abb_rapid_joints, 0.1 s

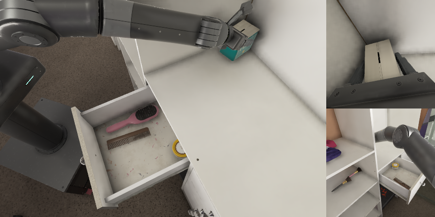R joints -15 70 23 46 -141 -24 -73, 866 484 874, 45 72 -52, 85 -53 -1, 80. Camera 815 -102 1336, -20 43 -88, 94 34 -5
MoveAbsJ [-15.5,69.8,23.3,46.3,-141.3,-23.8,-73.5], vmax, fine, tool0;
g_MoveTo 79.9;

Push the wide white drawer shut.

MoveAbsJ [-14.8,68.8,23.9,47.9,-141.0,-23.3,-74.2], vmax, fine, tool0;
g_MoveTo 86.9;
